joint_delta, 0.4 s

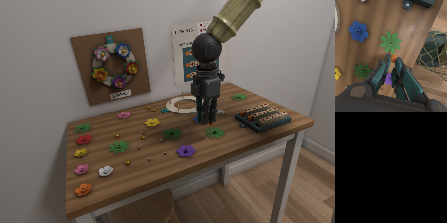R joints 138 15 37 120 -54 -43 -14, 601 -28 872, 0 1 -100, -99 16 0, 14. Torso joints 530. Base. Camera 123 391 1235, 77 -44 -46, -53 -84 -9

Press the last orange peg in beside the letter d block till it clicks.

R561590418593450512472486 T498 B500500500
